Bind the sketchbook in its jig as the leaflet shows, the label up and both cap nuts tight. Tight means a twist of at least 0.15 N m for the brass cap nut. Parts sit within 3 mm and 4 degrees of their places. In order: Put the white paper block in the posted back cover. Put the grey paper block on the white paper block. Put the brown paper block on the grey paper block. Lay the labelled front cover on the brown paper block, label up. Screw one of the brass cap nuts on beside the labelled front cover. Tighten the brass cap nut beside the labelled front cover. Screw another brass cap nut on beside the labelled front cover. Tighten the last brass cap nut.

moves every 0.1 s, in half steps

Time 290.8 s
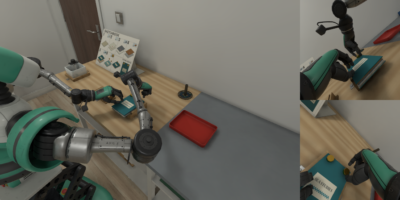C539 R483643432500600500553500585021t509520625i515567625m506544574r490540566l478539560e494616330 L454643423561576523429565474010t514464624i524439625m506440625r490460566l478461560e336603449

R466502512500496500500t508505500 Lt500523503
R461502471500496500500t509510499
R478502449500496500500t504506499 Lt500524503
R512502463500494500500t499501500
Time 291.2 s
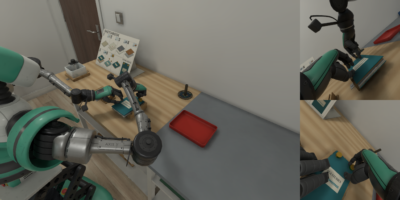C539 R477643427500600500549499587015t517527624i516570626m506544574r490540566l478539560e495615328 L454643424561576523429565473010t516464624i524439625m506440625r490460566l478461560e335603449

R535500478500494500500 Lt498525503
R541502473498496500500t498499500i499496499
R542504489498496500500i499491499
R540502535500496502500i500488499 Lt497526503
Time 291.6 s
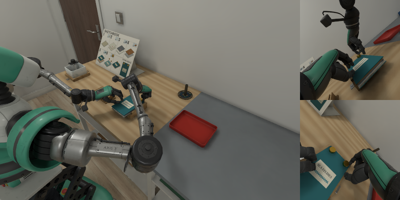C539 R485643424500600500546500589015t515526624i515569625m506544574r490540566l478539560e495613321 L454643423561576523429565473010t515465624i524439625m506440625r490460566l478461560e335603449

R524502557500496502500i500495499
R491504539498496500500i499500500 Lt499526503
R469502523500494498500e499502524
R465502526502494500500i500502500
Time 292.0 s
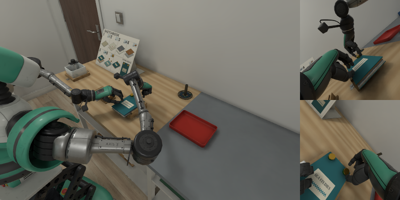C539 R483643432500600500543500590020t508520624i515567625m506544574r490540566l478539560e494615329 L454643423561576523429565474011t514465624i524439625m506440625r490460566l478461560e336603449

R463502510502494500500t508504500i500501500 Lt500527502
R464502466500496500500t509510500
R482502446500496500500 L502520504
R514500465500494500500t500501500 Lt499527503
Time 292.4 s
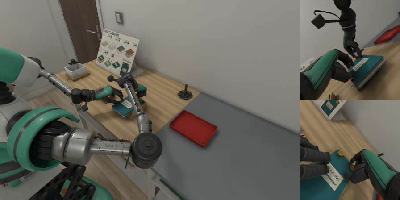C539 R477643426501600501539499592015t517527624i515571626m506544574r490540566l478539560e495614325 L454643424561576523429565473011t516466623i524439625m506440625r490460566l478461560e336603449

R536500482t498499500
R545502477498496502500i499496499
R541502493498496502500i499491499 Lt497526503
R536502538500496500500i500489498 L502520500
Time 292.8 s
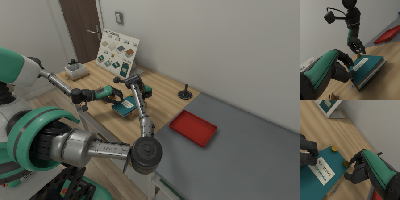C539 R485643425500600500536500593015t515526624i515568626m506544574r490540566l478539560e495612319 L454643423561576523429565473012t515466623i524439625m506440625r490460566l478461560e335603449

R517502558500496500500i500496499
R487504539498494500500i500501500 Lt499525503
R468502518500494500500
R461500522t504502500 Lt499524503
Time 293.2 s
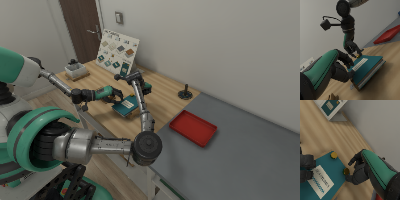C539 R483643432500600500532500595020t508520625i515568625m506544574r490540566l478539560e494615328 L454643423561576523429565474012t514466623i524439625m506440625r490460566l478461560e336603449

R463502504502496500500t508505500 L502520502
R468502462500494500500t509510499 Lt501524503
R490502445500494500500
R518500466500494500500t500501500 Lt499523503
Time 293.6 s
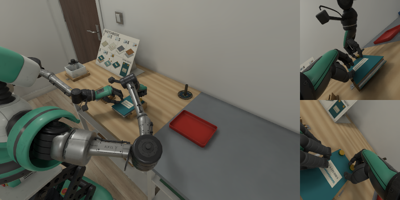C539 R477643426500600501528499596015t517527624i515571626m506544574r490540566l478539560e495614322 L454643424561576523429565473011t516466623i524439625m506440625r490460566l478461560e336603449

R539502491t498499500
R555502494498496500500i499495499
R547502491t499499500i499492499
R523500495i500493499
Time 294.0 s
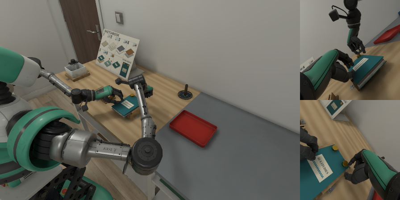C539 R486643424500600500525500597014t515526624i515567625m506544574r490540566l478539560e495612318 L454643423561576523429565473011t515465623i524439625m506440625r490460566l478461560e335603449

Ri500499500 L502520502t499522503
R502502502 Lt500522504
hold
R504502519500498500500
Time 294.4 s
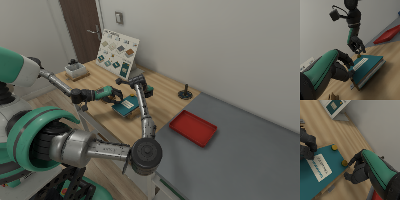C539 R486643424500600500525500597014t515526624i515567625m506544574r490540566l478539560e495612318 L454643423561576523429565473010t515464624i524439625m506440625r490460566l478461560e335603449

R507502547500496502500e502514549
R496504552500494502500e500516552 Lt499523503
R479504528500494500500e499508528
R467500510500494500500e498504514
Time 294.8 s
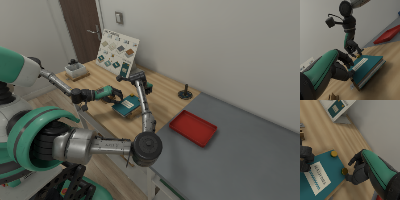C539 R484643432500600500521500598017t510523624i515567625m506544574r490540566l478539560e495615326 L454643423561576523429565474010t515465624i524439625m506440625r490460566l478461560e335603449

R458502515500494500500e499506522 Lt499523502
R462502502500494500500t508505500 Lt499524502
R475502459500496500500t509510500
R499500441500496500500t503505500 Lt500525503
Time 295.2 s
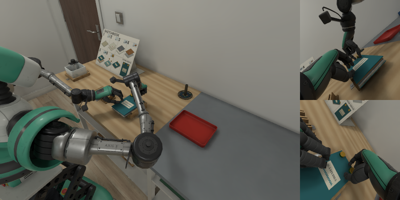C539 R477643427501600500517500598014t517527625i515567625m506544574r490540566l478539560e495614324 L454643424561576523429565473010t516465623i524439625m506440625r490460566l478461560e335603449

R522500468502494502500t499500500
R537502490500494502500 Lt498525503
R550502488498496500500
R544504503498496500500i499493499 Lt497526503
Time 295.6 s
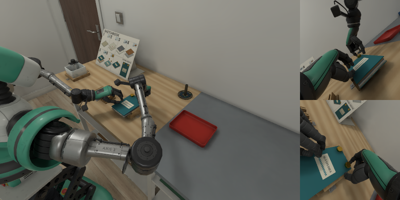C539 R484643424500600500513500599018t516526624i515574626m506544574r490540566l478539560e495611318 L454643424561576523429565473010t516465623i524439625m506440625r490460566l478461560e335603449

R527504545498496500500i499489499
R501502561500494500500i500496499
R478502534500494500500i500499500 L502522504t499526503
R465502508500494500500i500501500
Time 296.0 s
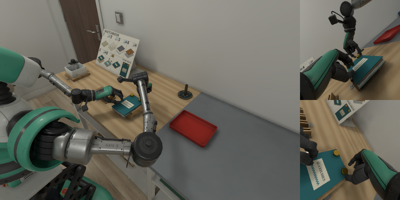C539 R483643432500600500509500600018t510523625i515567625m506544574r490540566l478539560e495615326 L454643423561576523429565474011t514465623i524439625m506440625r490460566l478461560e336603449

R458502511500494500500 L502520502
R464502496500494500500t507505500i500501500 L502520502
R481502455500496500500t507509499 Lt500526503
R505502442500496500500t503505499
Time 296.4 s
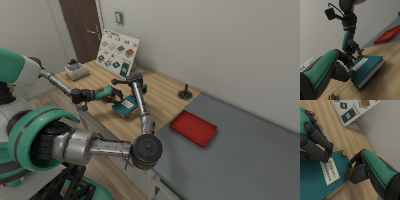C539 R477643428501600500505500600015t516526625i515568625m506544574r490540566l478539560e495614323 L454643424561576523429565473011t515465623i524439625m506440625r490460566l478461560e336603449

R526500471502494502500t500501500
R539500496500494502500t498499500
R551502494498496500500i499497499
R543502509498496500500i499492499 L502520502t498527503
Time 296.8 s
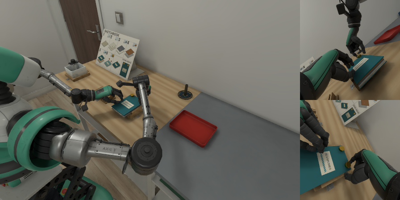C539 R485643425500600500500500600018t515526624i515574626m506544574r490540566l478539560e495612318 L454643424561576523429565473011t516465624i524439625m506440625r490460566l478461560e335603449

R520502549500496500500i500489498e502516555
R493502562500494500500i500495499
R474502529500494500500i499500500
R465502504500494500500i500501501
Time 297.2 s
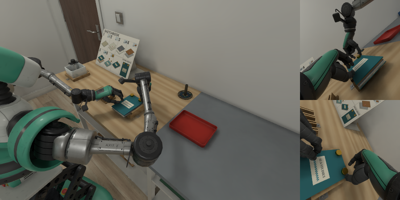C539 R483643432500600500496500600018t510523624i515567625m506544574r490540566l478539560e495615326 L454643423561576523429565474011t515466624i524439625m506440625r490460566l478461560e336603449

R457502505500494500500t505503500
R465502492500494500500t507505500 L502520502
R487500454500494500500t508509500
R513500443500496500500t502504500
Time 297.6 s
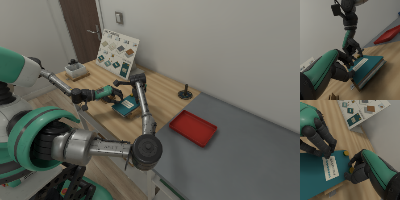C539 R478643426501600500491500600014t517527625i516568626m506544574r490540566l478539560e495614323 L454643424561576523429565473011t516466624i524439625m506440625r490460566l478461560e335603449

R529502475500494502500t499500500
R540502501500494502500
R550502500500496500500i499497499
R543502513498496500500
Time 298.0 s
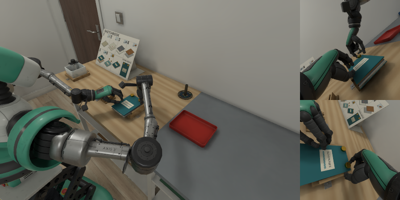C539 R485643425500600500487500599018t515526625i515574626m506544574r490540566l478539560e495612319 L454643424561576523429565473011t516466624i524439625m506440625r490460566l478461560e335603449

R516504550498496500500i499490498 Lt497527502
R487502559500496500500 L502522500t497527502
R471502527500494500500i500499500
R464502494500494500500
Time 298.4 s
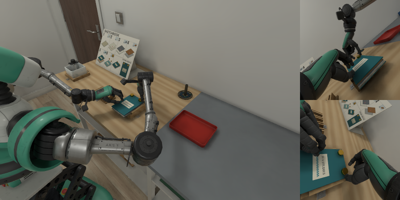C539 R482643432500600500483500599018t510522625i515567625m506544574r490540566l478539560e495616328 L454643423561576523429565473011t514466623i524439625m506440625r490460566l478461560e336603449

R455502485500494500500i500501500 L502520502
R467500486500494500500t507506499 L502520502
R500500486500496500500 Lt500526503
R522502486502496500500t501501500
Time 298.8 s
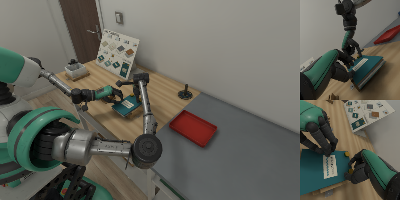C539 R478643429500600500479500598014t516527624i515568625m506544574r490540566l478539560e495615325 L454643424561576523429565473012t515466624i524439625m506440625r490460566l478461560e336603449

R527504493504494502500t499499500
R522504501504496502500
R512502503502498500500
hold
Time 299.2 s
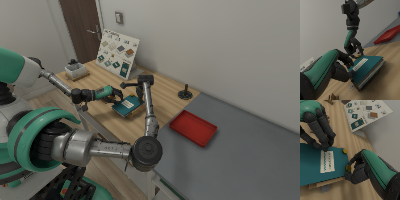C539 R482643428500600503476497597015t515526624i515568625m506544574r490540566l478539560e495615322 L454643424561576523429565473012t515466624i524439625m506440625r490460566l478461560e335603449

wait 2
R502504502
R504508504
R503512506
R502502500
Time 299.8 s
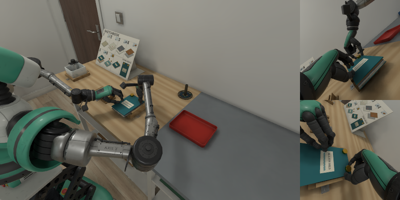C539 R482643429500600503477497597016t516525624i515568625m506544574r490540566l478539560e495615323 L454643424561576523429565473012t515466624i524439625m506440625r490460566l478461560e336603449

hold
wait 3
Rt499500501 Lt499525503
hold
R502500504
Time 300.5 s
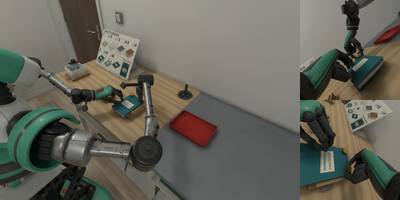C539 R482643428500600503476497597015t515526625i515568625m506544574r490540566l478539560e495615322 L454643424561576523429565473011t515466624i524439625m506440625r490460566l478461560e336603449

Rt499500500
hold
hold
R504500502
Rt501500500
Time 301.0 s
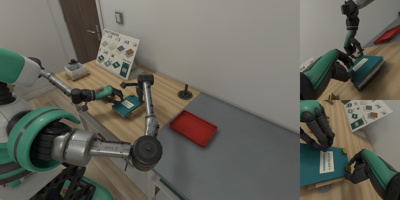C539 R482643429500600503477497597015t515526625i515568625m506544574r490540566l478539560e495615323 L454643423561576523429565473011t515466624i524439625m506440625r490460566l478461560e336603449

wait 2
R502502502t500506500i500496501
hold
Rt500506500i500495500
Rt500501499i500494499
Rt501514495i502485495m500500499r500500499l501500499 Lt500526502
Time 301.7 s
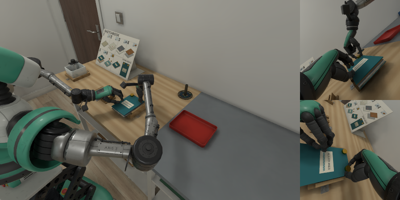C539 R482643429500600503476497597009t515530625i515564626m506544574r490540566l478539560e495615323 L454643423561576523429565473011t515466624i524439625m506440625r490460566l478461560e336603449

Rt503527489i505473489m500500497r500500497l501500497
Rt505537483i507465482
Rm500500497r500500497l501500497
R500500502m500500497r500500497
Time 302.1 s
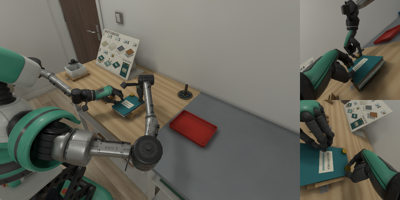C539 R482643429500600503477497597006t515532624i515562625m506544571r490540563l479540556e495615323 L454643424561576523429565473012t515466623i524439625m506440625r490460566l478461560e336603449

Rt504534484m500500497r500500497l500500498 Lt500525503
Rm500500497r500500497l500500498
Lt500524503
Rm500500497r500501497l500501498
R498500502500518502500 Lt500523503
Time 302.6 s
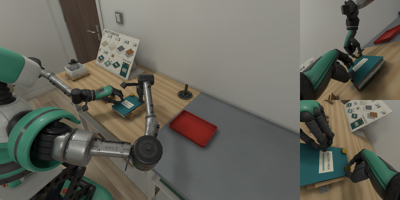C539 R482643429500600503477497597006t515532624i515562625m506544567r490540559l479540554e495615323 L454643424561576523429565473012t515466623i524439625m506440625r490460566l478461560e336603449

R498500502500552502500m500500497l500501498
R496500504500576500500t506535484m500500497r499501499 Lt500522504
R498500504500584498500
R498500504500586500500 Lt500521503
